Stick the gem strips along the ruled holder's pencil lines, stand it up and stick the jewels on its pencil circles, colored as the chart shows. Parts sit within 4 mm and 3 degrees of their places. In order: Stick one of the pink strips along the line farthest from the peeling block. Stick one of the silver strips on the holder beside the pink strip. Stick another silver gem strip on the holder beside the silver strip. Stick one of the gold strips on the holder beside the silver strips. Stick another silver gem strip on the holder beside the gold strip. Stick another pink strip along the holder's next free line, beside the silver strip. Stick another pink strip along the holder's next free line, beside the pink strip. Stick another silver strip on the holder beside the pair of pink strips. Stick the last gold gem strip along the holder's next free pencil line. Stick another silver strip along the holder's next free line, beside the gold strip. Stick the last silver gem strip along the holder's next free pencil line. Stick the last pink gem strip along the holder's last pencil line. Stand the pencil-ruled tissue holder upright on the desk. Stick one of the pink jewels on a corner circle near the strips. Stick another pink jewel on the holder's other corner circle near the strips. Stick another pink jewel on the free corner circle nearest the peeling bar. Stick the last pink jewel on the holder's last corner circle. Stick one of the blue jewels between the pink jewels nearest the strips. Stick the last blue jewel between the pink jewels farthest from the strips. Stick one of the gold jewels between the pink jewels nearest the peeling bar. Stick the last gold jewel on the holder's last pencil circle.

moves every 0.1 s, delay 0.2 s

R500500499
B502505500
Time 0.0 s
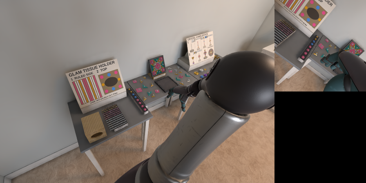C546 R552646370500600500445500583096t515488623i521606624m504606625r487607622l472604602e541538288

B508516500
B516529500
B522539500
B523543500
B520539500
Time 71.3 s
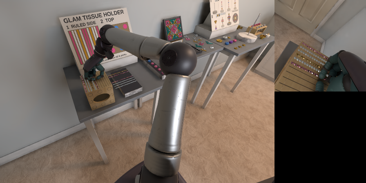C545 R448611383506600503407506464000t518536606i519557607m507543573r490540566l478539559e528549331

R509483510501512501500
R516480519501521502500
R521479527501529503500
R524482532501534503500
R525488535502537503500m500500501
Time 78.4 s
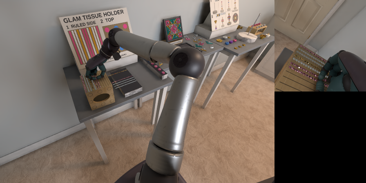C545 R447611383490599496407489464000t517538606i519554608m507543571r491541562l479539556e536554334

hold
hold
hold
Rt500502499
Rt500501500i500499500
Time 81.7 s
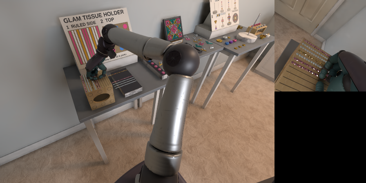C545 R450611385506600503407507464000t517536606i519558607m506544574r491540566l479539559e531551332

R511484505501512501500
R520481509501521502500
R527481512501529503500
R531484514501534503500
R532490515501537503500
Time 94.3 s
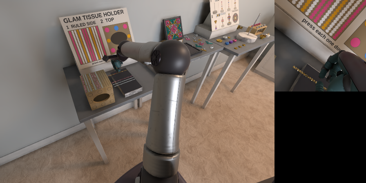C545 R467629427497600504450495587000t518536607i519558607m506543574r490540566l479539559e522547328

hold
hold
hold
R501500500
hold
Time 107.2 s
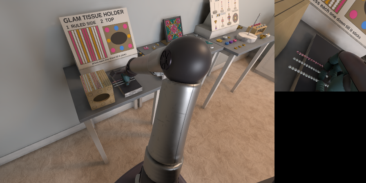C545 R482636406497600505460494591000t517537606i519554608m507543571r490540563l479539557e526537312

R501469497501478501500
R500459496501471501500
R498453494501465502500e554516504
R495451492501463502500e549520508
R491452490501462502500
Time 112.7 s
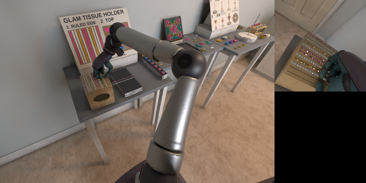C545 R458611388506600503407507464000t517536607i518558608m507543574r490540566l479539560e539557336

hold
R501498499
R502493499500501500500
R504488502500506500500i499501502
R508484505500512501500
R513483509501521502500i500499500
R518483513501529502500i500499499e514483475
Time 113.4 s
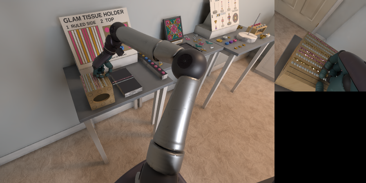C545 R458610388506600503406507465000t517535607i518558608m507543574r490540566l479539560e539556335

R521487515502534503500
R521493517502537503500
R521501517502537504500
R521509518501538504500
R521517518501538504500
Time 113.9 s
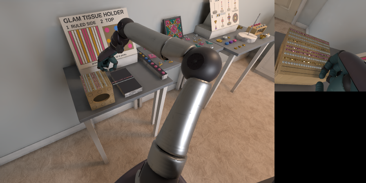C545 R464604393504600502400504502000t517535607i518558608m507543574r490540566l479539560e543550325

R520525518502538503500
R518532518502537503500
R518538518502537503500
R518543518502538503500
R518546518502537503500
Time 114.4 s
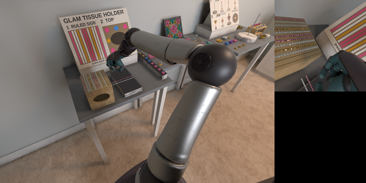C545 R471612401501600502414500551000t517536607i518558608m507543574r490540566l479539560e542543315

R515544516502533503500
R513538513502528503500
R509529509502521502500
R507521506502515501500
R504512503
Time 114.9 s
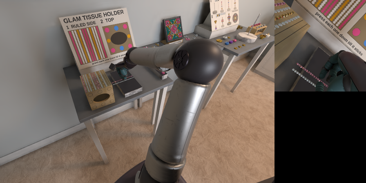C545 R478629408498600504448496585000t517536607i518558608m507543574r490540566l479539560e532539314

hold
R501502500
hold
hold
hold
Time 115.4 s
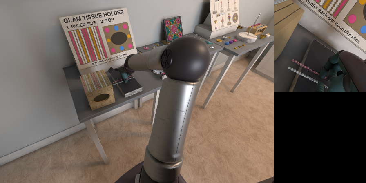C545 R479634410497600506459494591000t517536607i518558608m507543574r490540566l479539560e526539314

R501501499
R501503500
R501505500
R501505500
R501505499
R500504499500501500500
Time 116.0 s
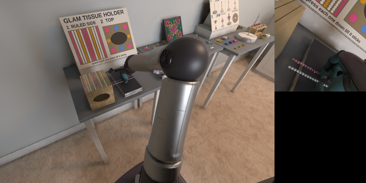C545 R480635410497600506459494591000t517536607i518558608m507543574r490540566l479539560e526539315

hold
hold
hold
Rt501500500
hold
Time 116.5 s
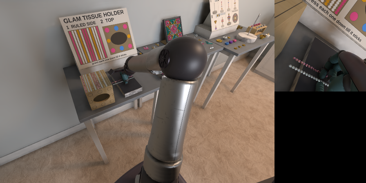C545 R480637410497600506460494591000t517536606i518558608m507543574r490540566l479539560e525539316

Ri500501500
Rt501504500i501496500
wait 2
Rt500503500i500501500
Rt500499500i500499500
Ri500498499m500500498r500500498l500500499
Rt500499500l500500498
R501500498m500500497r500500497
R501498498l500500498
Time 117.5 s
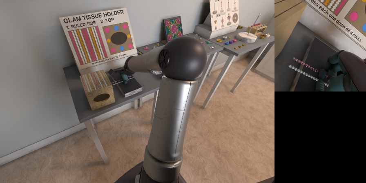C545 R479637410497600506460494591000t518538606i519556608m507543574r490540566l479539560e525539316

R501496498
R501494499500499500500
R501488499500494500500t500501499m500500499
R501481497500487500500i500499500
R502471495500478501500
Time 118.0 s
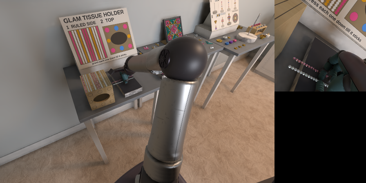C545 R480636410498600505460494591000t518538606i519554607m507543571r490540563l479539557e526539315

R501462493501471501500
R500456491501466502500e557519503
R497453489501463502500e552523507
R495454487501462502500
R492456485501461502500
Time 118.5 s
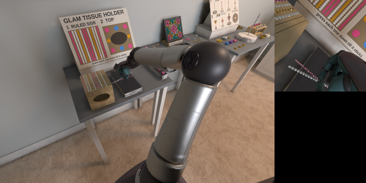C545 R479626408496600505436494576000t518538606i519554608m507543570r490540563l479539557e540542315

R488460483500461502500
R485465481500462502500
R480472479500462502500
R475479477500462501500
R471488475500462501500
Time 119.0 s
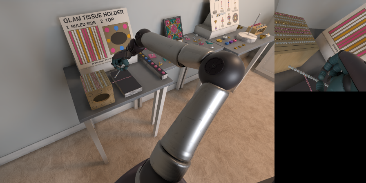C545 R476609403492600503407492535000t518538606i519554608m507543570r490540563l479539557e553551320

R467497474500462501500
R468506476500466501500
R471512479500472501500
R478515483500479501500
R484514488500485501500
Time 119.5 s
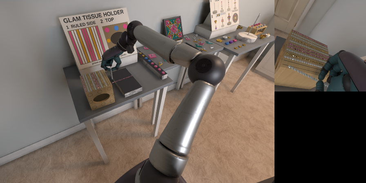C545 R464605393490600499402490484000t518538606i519554608m507543570r490540563l479539557e550559333

R490509492
hold
R498501498500498500500
hold
R500500499
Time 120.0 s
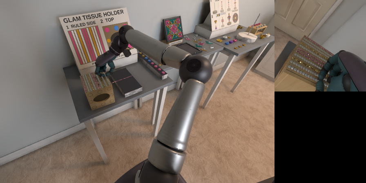C545 R458610389490599497407489465000t518538606i519554608m507543570r490540563l479539557e547564338

hold
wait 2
R498500498
R497502498500501500500
R497503498
R498504498
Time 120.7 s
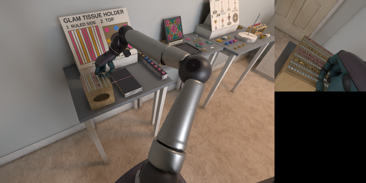C545 R458610388490599496407489464000t518538606i519554608m507543570r490540563l479539557e547564339

hold
R499502499
R500501499
hold
hold
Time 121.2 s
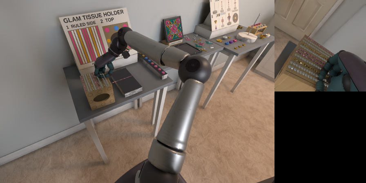C545 R457611388490599496407489464000t518538606i519554608m507543570r490540563l479539557e546564339

Rt500501500
Rt500501500i500500501
Rt500498500i500502500
hold
hold
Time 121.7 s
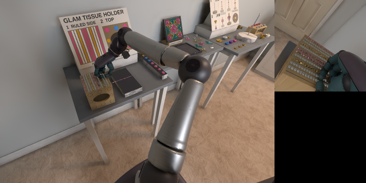C545 R457611388490599496407489464000t518537606i519554608m507543570r490540563l479539557e546564339

Rt500501500
Rt500501500
hold
Ri499501501
Ri499502501
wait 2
R500498499500500499500
R501496499501500497500i500501501
R504494500503500492500
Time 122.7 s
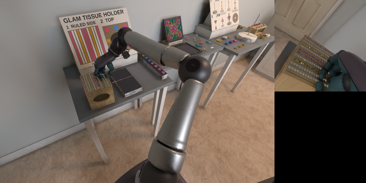C545 R457611388490599496407489464000t518537606i519556607m507543570r490540563l479539557e546564339

R507494501505500488500i500501500m500500501r500500501l500500501
R507496501505500487500m500500502r500500502
R506498501504500489500l500500502
R504500501503499493500t500499500m499500502r500500502
R503502500m499500502
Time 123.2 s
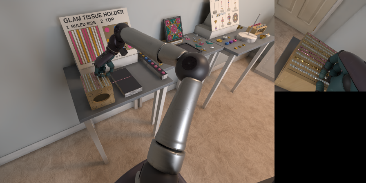C545 R459610389502600501407502464000t518537606i519558608m507543571r491540564l479539558e543560337

R501504500
R501505499l500500501
R500504499m500500501
hold
hold
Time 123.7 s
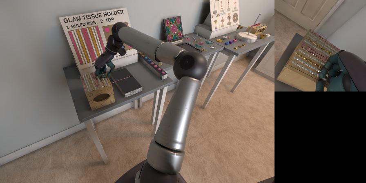C545 R460611389506600503407507464000t518536606i519558607m506543573r491540566l478539559e541559337

R501498499e501502502
R502493500500501500500i499501502e501501500
R504489502500506500500e503497496
R506486505501513501500
R510484510501522502500
R514484515501529503500i500499499
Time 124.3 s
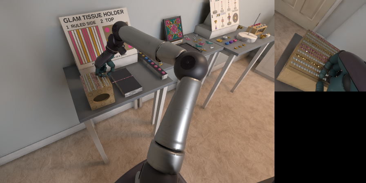C545 R460609390506600502406507467000t518536606i518559609m506543574r491540566l478539560e541559337

R517489518501534503500
R517494519502536504500
R518503520502537503500
R517510520502538504500
R517518520502538504500
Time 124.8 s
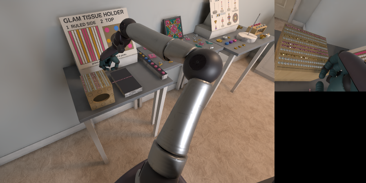C545 R466605396504600502400504507000t518536606i518558608m506543574r491540566l478539560e545553328

R516524520502538504500
R515531520502538503500
R514536521502538503500
R514542521502537503500
R514544520502537503500
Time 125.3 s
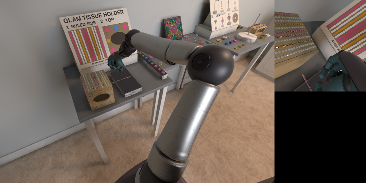C545 R471614405500600502417499556000t518536606i518558608m506543574r491540566l478539560e544545319

R512542517502533503500
R510537514502528502500
R507528510502521502500
R505520507502515501500
R503512504
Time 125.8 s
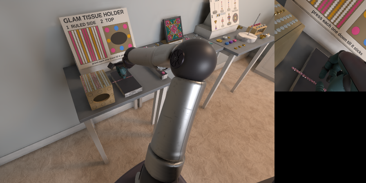C545 R476630412498600504451495587000t518536606i518558608m506543574r491540566l478539560e532541317

hold
hold
hold
hold
hold
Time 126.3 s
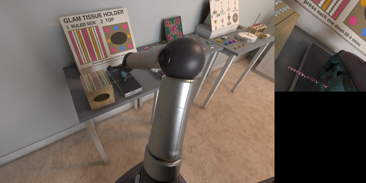C545 R477634414497600506459494591000t518536606i518558608m506543574r491540566l478539560e526541318

R500502499
R501504500
R501505500
R501504500
R500504499
R500503499
R500502499
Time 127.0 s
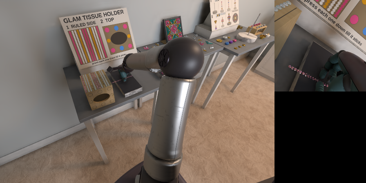C545 R477636414498600506459494591000t518536606i518558608m506543574r491540566l478539560e526541319

hold
Rt500500501
hold
hold
Rt500504500i501495500
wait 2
Rt500503501i500501500
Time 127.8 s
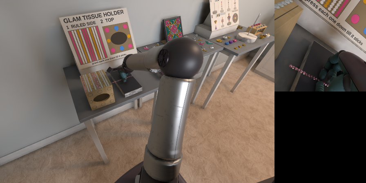C545 R477637414498600506459494591000t517537606i519556608m506543574r491540566l478539560e525541319

Rt500500499i500498499l501500499
Rm500500498r500500499l501500498
Rr499501498
R501499498m500500497l500500498
R501497498
R501495499
R501491499500497500500
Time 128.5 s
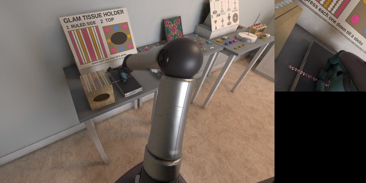C545 R477637414498600506459494591000t517538606i519555608m506543572r490541564l479539558e525541319

R502486497500492500500m500500499r500500499
R503478494500483501500e540507500
R504469491500475501500e555513500
R503461488501468502500
R502456486501464502500
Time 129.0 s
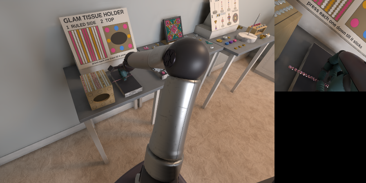C545 R477633413497600505453494588000t517537606i519554608m506543570r490541563l479539557e530541318

R499455484501462502500
R496457482501462502500
R493460481500462502500
R490464479500462502500
R486469478500461502500
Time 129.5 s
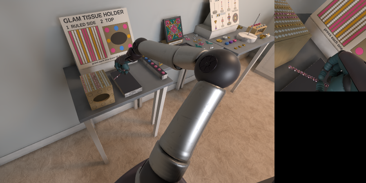C545 R477618408494600504419493558000t517537606i519554608m506543570r490541563l479539557e551549320

R482475476500461502500
R478482474500461501500
R474490473500462501500
R473499474500464501500
R474507477500469501500
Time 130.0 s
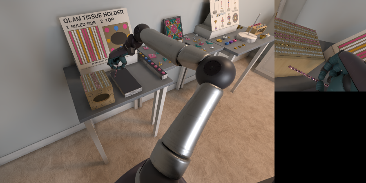C545 R471606400491600501401491509000t517537606i519554608m506543570r490541563l479539557e555558328

R478511481500475501500
R482512485500482501500
R488510490500488500500
R493506494
hold
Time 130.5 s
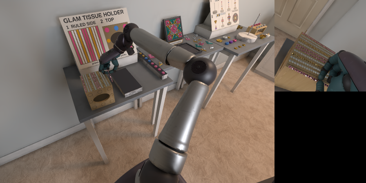C545 R462608391490599497405490469000t517537606i519554608m506543570r490541563l479539557e550565338

hold
hold
hold
R498501498
R497502497
R497503496
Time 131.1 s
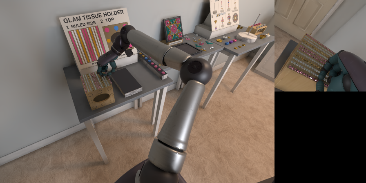C545 R460610390490599497407490464000t517537606i519554608m506543570r490541563l479539557e549566340

R498503497
R499503498
hold
hold
hold
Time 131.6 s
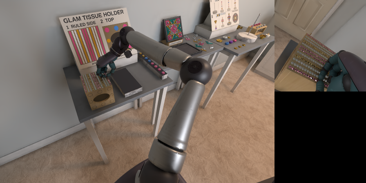C545 R459611389490599497407490464000t517537606i519554608m506543570r490541563l479539557e548567340

hold
hold
Rt500501500i500499500
Rt500499500i500501500
Rt500498500i500502500
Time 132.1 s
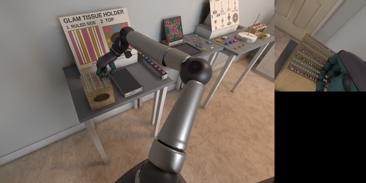C545 R459611389490599497407490464000t517537606i519554607m506543570r490541563l479539557e548567340

hold
R500500499t500500499
Rt500501500
hold
Ri499501501
Ri499502501
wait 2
R501498499
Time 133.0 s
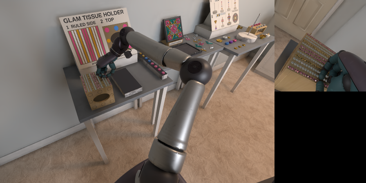C545 R459611389490599497407490464000t517537606i519556607m506543570r490541563l479539557e548567340

R502495499501500498500
R504494500503500493500
R507494501505500488500i500502500m500500501r500500501l500500501e487488496
R507496502505500487500t500499500i500501500m500500502r500500502
R506499501504500489500l500500502
R504501501503500493500m500500502r500500502
R502502500m500500502
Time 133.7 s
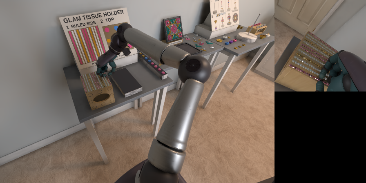C545 R461610390500600500407500464000t517537606i519558608m506543571r490541564l478539558e546564339

R501503499t500500501
R500504499500500499500
R500504499m500501501
hold
hold
